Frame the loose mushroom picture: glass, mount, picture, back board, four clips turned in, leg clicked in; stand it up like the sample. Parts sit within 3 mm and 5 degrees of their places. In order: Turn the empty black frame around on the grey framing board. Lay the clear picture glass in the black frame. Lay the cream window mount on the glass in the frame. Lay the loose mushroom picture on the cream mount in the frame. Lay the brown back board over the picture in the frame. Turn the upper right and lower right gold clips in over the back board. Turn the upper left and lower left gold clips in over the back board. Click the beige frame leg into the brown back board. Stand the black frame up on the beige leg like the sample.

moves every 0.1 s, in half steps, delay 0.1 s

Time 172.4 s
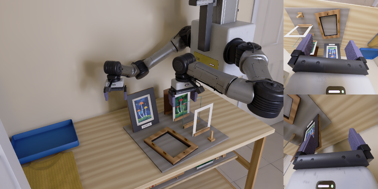C529 R455654520500600496400500501094e487641589 L538631462499600501406499466094e597598406

hold
R500498500 L500496500
R500490500e500490500 L500490500e500490500
R500478500e500478500 L500480500e500478500
R500468500e500468500 L500470500e500468500
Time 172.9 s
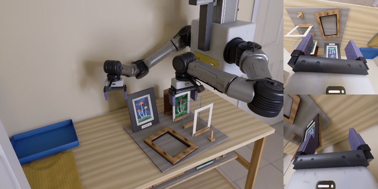C529 R455653520500600497400500501094e487640589 L538629462499600501406499466094e597597406

R500460500e500462500 L500460500e500462500
R500452500e498456499 L500450500e498456499
R500450500e498454499 L500450500e498456499
R500452500e498454499 L498454499e500456500
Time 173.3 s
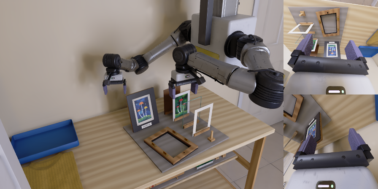C529 R455643520500600496400500501094e487632589 L538620462499600501406499466094e597589406

R500458500e500458500 L500458500e500458500
R500460500e500458500 L500458500e500458500
R500458500e500458500 L500458500e500458500
R500460500e500458500 L500460500e500458500
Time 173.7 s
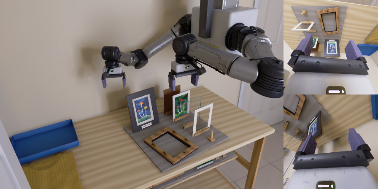C529 R455634520500600497400500501094e487622589 L538610462499600501406499466094e596579406

R500460500e500458500 L500460500e500458500
R500458500e500458500 L500458500e500458500
R500460500e501460498 L500460500e500460500
R500458500e501460498 L500460500e500460500
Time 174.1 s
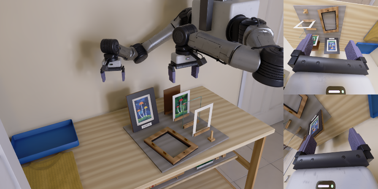C529 R455625520500600496400500501094e487613589 L538601462499600501406499466094e596570406

R500458500e500458500 L500458500e500458500
R500458500e500456500 L500458500e500458500
R500458500e500456500 L500456500e500456500
R500458500e500458500 L500458500e500456500
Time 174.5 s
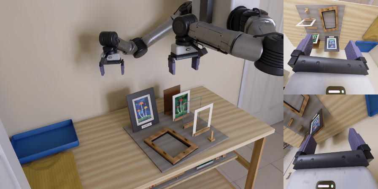C529 R455615520500600496400500501094e487604589 L538592462499600501406499466094e596561406

R500458500e500458500 L500460500e500458500
R500458500e500458500 L500458500e500458500
R500458500e500458500 L500458500e500458500
R500460500e500458500 L500460500e500460500
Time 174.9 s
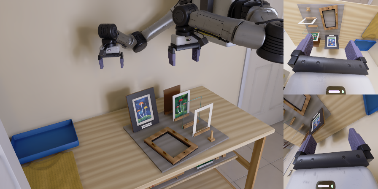C529 R455606520500600496400500501094e487594589 L538583462499600501406499466094e596552406

R500466500e502460501 L500466500e502462501
R500476500e504468502 L500474500e502468501
R500486500e502482501 L500486500e502480501
hold
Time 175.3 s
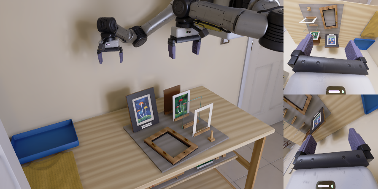C529 R455600520500600496400500501094e488586589 L538576462499600501406499466094e597544406

L500498500
hold
hold
hold
hold
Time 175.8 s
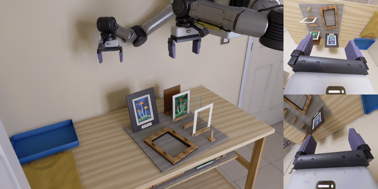C529 R455599520500600496400500501094e488586589 L538576462499600501406499466094e597543406

L500500504502500501500
L500502511506498500500
L499504519511498500500
L497506529517498501500
L497508538524496499500
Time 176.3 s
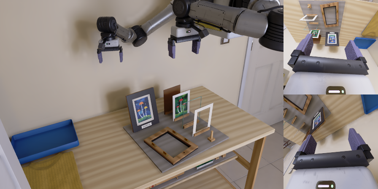C529 R455599520500600496400500501094e488586589 L538577464499600505406501465094e596544406

L496508546529494499500
L495504554533490499500
R500500500 L495502563538488498500e494516504
L496498568543486496500e497516503
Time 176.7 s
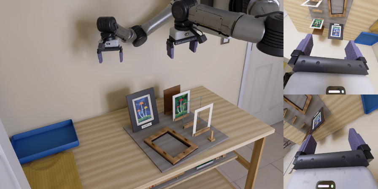C529 R455599520500600496400500501094e488586589 L537578474499597525408509462094e595548406

L494492571548484494500e496524505
L493484575553482492500e498528504
L490476576558478490500
L486466574560474486500
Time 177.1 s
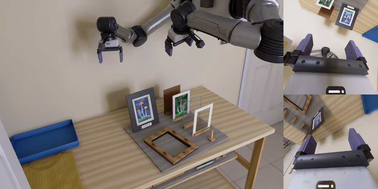C529 R455599520500600497400500501094e487586589 L536577490498582557414527457094e595552407

L481458570563470483500
L476450562568468478500e503538508
L471446549569466475500e505536509
L461442536569462470500e504542510
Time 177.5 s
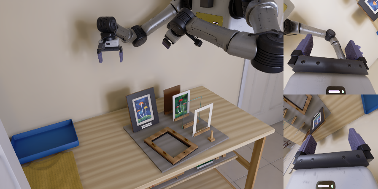C529 R455599520500600496400500501094e487586589 L532568505491549587429558460094e594560409

L454442522571460465500e507544509
L448446506573458461500
L440454488572456457500
L436468471572456452500
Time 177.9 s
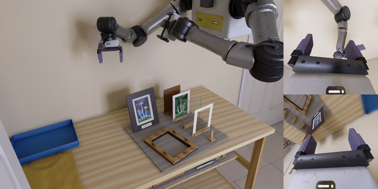C529 R455599520500600497400500501094e488586589 L523556510470505595457589482094e595569411

L433484457570454451500
L433502444569454449500
L435522434569454444500
L441542428567452443500e518544518
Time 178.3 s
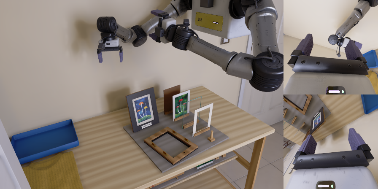C529 R455599520500600496400500501094e488586589 L508552501436477573493597524094e598579415

L450564423563452442500e519546521
L463584424560454439500e523544523
L476598427558454440500e523540523
L490610435553454440500e523540523
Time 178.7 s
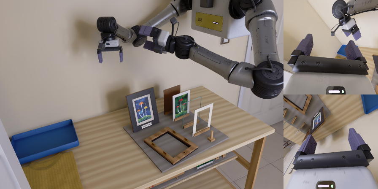C529 R455599520500600496400500501094e487586589 L497565485408486536515572568094e602589419

L506618444549456440500e523538523
L521622450544456441500e524534521
L535622458540458441500e524532521
L547618470537462444500e524530521
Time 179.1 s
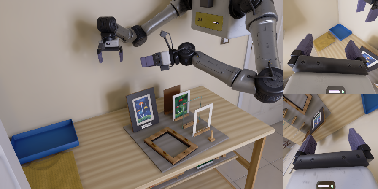C529 R455599520500600496400500501094e488586589 L498590472403522504512534593094e608596424

L556610480531464446500e524526521
L563600485528466449500e522524520
L567590491523470449500e520522519
L569580496520474452500e518520518
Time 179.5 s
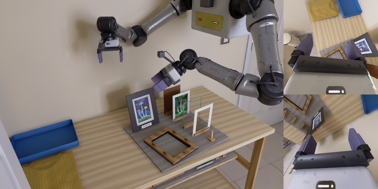C529 R455599520500600496400500501094e488586589 L509614467421560490494508599094e613602428

L565566501517476459500e517516516
L561558504514480462500e515516515
L557548504512484466500e514514512
L550536504510486472500e512510512
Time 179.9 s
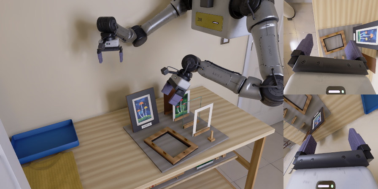C529 R455599520500600496400500501094e488586589 L524629467446583487477500597094e617606432

L544528503506488474500
L534522506504490480500
L524516504504494486500
L514508502503498493500
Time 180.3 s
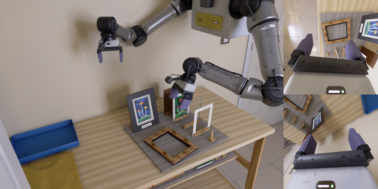C529 R455599520500600496400500501094e488586589 L533636468464593488468500595094e620608434

L506502500502498496500
hold
L500500500
hold
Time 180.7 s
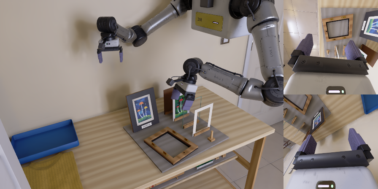C529 R455599520500600496400500501094e488586589 L535637468468594489466500594094e620608434

hold
B502500504
B508500513
B516500525
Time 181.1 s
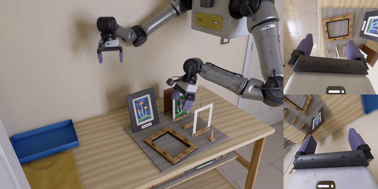C529 R455599519500600497400500501094e487586589 L536637468468594489466500594094e621608434

B525499536
B532498546
B538497556
B543495564
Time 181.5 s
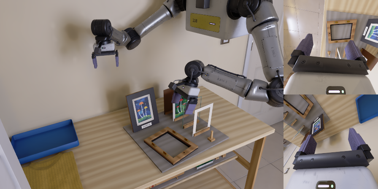C529 R451599501500600497400500491094e475586573 L536637458469594486457500590094e624608432

B547493570
B551490575
B552486578
B552482579
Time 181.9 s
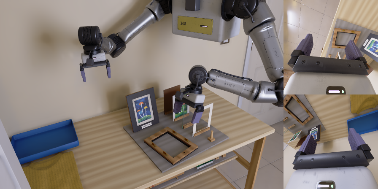C529 R446599464501600497404500470094e455586539 L538637439473594480439500579094e629608432

B550480577
B547478574
B542477570
B536477564
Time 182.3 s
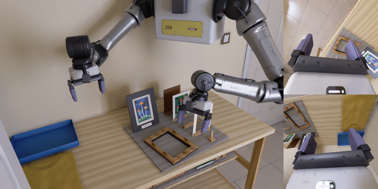C529 R446599426501600497414500449094e437586502 L541637423478594474422500563094e632608438

B530479556
B525481547
B519485536
B512489525
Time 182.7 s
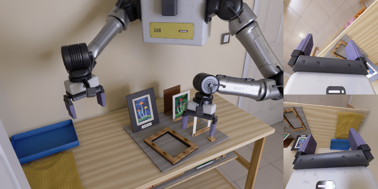C529 R451599402502600497424500435094e429586475 L545637416483594470413500549094e632608447

B506494513
hold
hold
L500500500
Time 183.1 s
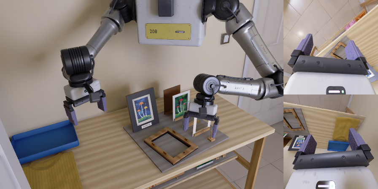C529 R453599396502600497427500431094e427586468 L546637415485594470410500544094e631608449

hold
hold
hold
hold
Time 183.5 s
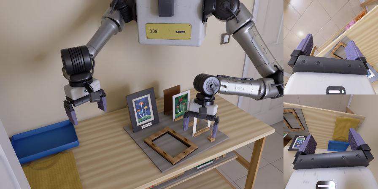C529 R453599396502600497427500431094e428586468 L546637415485594470410500544094e631608449

L490508518499512493460
L482520538497528486460
L471540555496542479460
L463556563494552472500
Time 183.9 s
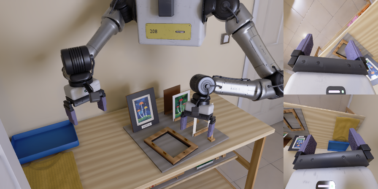C529 R452599396502600497427500431094e427586468 L543640420487595470418507556094e629609449

L458564569495558470500
L458564569497560471464
L461566568498560469500
L460568565500558470500
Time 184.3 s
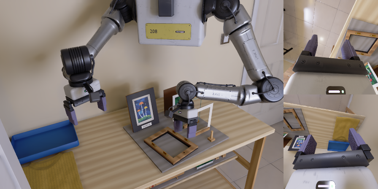C529 R453599396502600497427500431094e427586468 L535654435496595470453524585065e620614448

L460568565502558470500
L460568565503558471500
L460568564505558472500
L460568564505558472500e425514499
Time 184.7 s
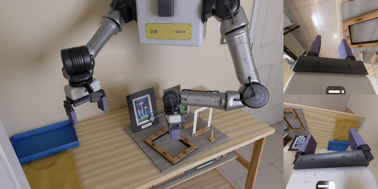C529 R453599396502600497427500431094e427586468 L526669449505596471500529596051e606619448

L460568564506558470500
L460570564508558471500
L461570562512558472500
L465570559512556472500
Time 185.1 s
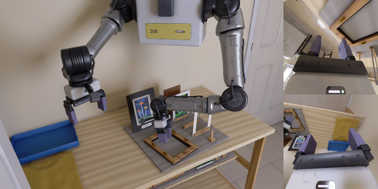C529 R452599396502600497427500431094e427586468 L517684463513595472547519586051e589622449

L470564550511550474500
L477554540510540480500
L486538524507528488500
L492522514505518493500
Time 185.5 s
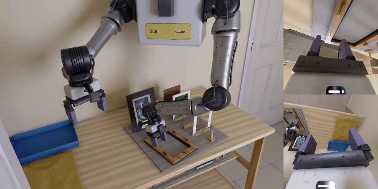C529 R452599396502600497427500431094e427586468 L512698473520594473575503566051e573624455

L497510507
L499504502501502498500
hold
hold
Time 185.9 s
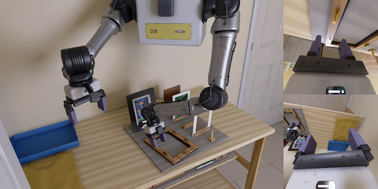C529 R453599396502600497427500431094e427586468 L511700474521594473579500561051e570624456

L504518495
L509538489
L512548488502498501500
L509544489
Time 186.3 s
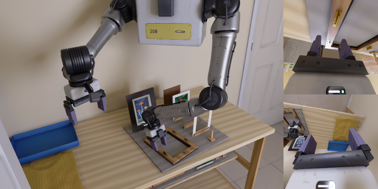C529 R453599396502600497427500431094e427586468 L512705472521594473579500561051e570625457

L506526492
L502508496
hold
L500500500500500500460
L500500500500500500460
L500500500500500500460
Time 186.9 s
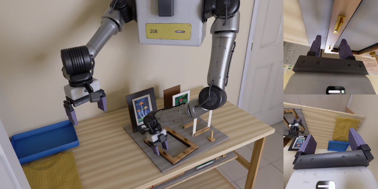C529 R452599396502600497427500431094e427586468 L513710471521594474578500562051e570625459

L500500500500500500460
L500500500500500500460
hold
hold
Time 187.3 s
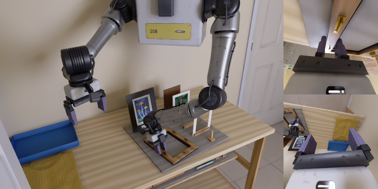C529 R452599396502600497427500431094e427586468 L513710471521594474578500562025e570625459

hold
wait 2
L500494500
L499490497
L492492492500496500500
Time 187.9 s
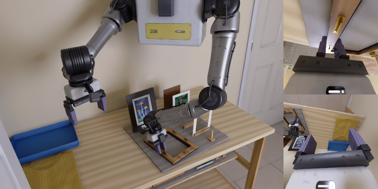C529 R452599396502600497427500431094e427586468 L513709471521594474578500562024e570625459

L488496486500488500500
L499498482501472498500
L517498481501458498500e510500496
L529500482501454498500
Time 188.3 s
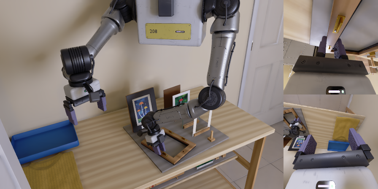C529 R452599396502600497427500431094e427586468 L512709468525594477568500573024e569625459

L530500486503452499500
L530500491503452499500
L532498492501452498500
L531498493500452500500
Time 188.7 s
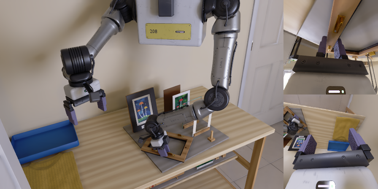C529 R452599396502600497427500431094e427586468 L519709465532594488537499593024e574626459

L529500497500452500500
L530500502501454498500
L531500504501452498500
L529498508500452500500
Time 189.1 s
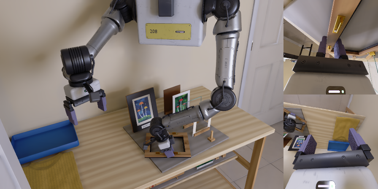C529 R452599396502600497427500431094e427586468 L526709465534594500502500600024e581627461

L530498512502452501500
L527500513502452501500
L526500515502452501500e534504517
L523498518500454500500e534502518
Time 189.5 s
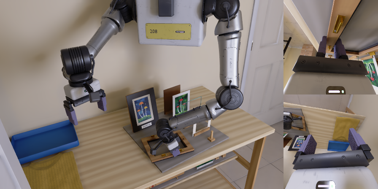C529 R453599396502600497427500431094e427586468 L532709467532594512465500594024e589629465

L522498520500454500500e536504524
L520500526502452501500e533504529
L519500527502452501500e534504532
L514500528502452501500
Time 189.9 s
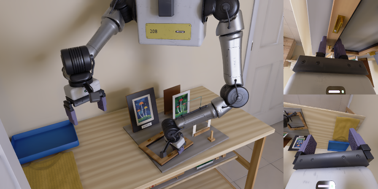C529 R452599396502600497427500431094e427586468 L536708472525594523434500575024e597629470

L511500531502452501500
L509498530500454500500
L505498530500454500500
L502500531502452501500
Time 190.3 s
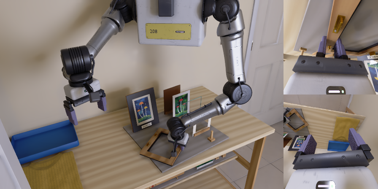C529 R453599396502600497427500431094e427586468 L539708478516594531411500546024e603630478

L499500532501452503500
L497498533500452500500
L492498534500452500500
L487498531499454502500
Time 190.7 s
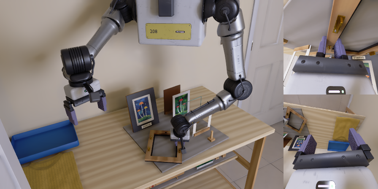C529 R453599396502600497427500431094e427586468 L539708485504594535401500510024e608630488

L488500530499454502500
L487500527500460500500e505496541
L488498523500468500500e501498533
L490498513499478502500e503498525
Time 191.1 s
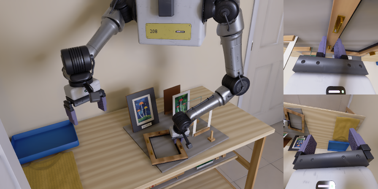C529 R453599396502600497427500431094e427586468 L536709492493594534402501478024e609630499

L494500508499486502500e502498516
L497504501499494502500
L500508500500498500522
L500506500
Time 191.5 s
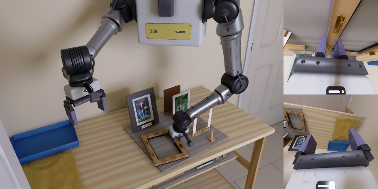C529 R452599396502600497427500431094e427586468 L535709493489594533405500469024e609629503

hold
hold
hold
hold
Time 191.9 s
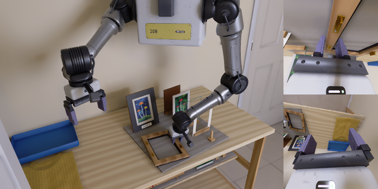C529 R452599396502600497427500431094e427586468 L535710493489594533405500469037e608630503

hold
hold
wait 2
L505468489
L508438482499502502491
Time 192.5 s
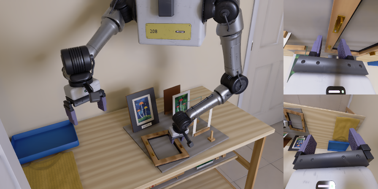C529 R452599396502600497427500431094e427586468 L535709493490594533405500469046e608630503

L506438492493510506500
L502446512489522511500
L501438533480536516500
L505426545474546520500
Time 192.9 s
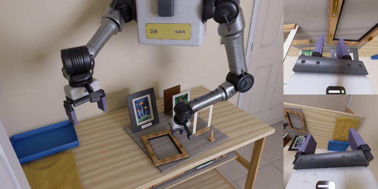C529 R452599396502600497427500431094e427586468 L536696493487595528402493480037e615628503

L509422556472552521500
L512422559470552520500
L518424560469552517500e549476501
L525428560469554513500e546474500
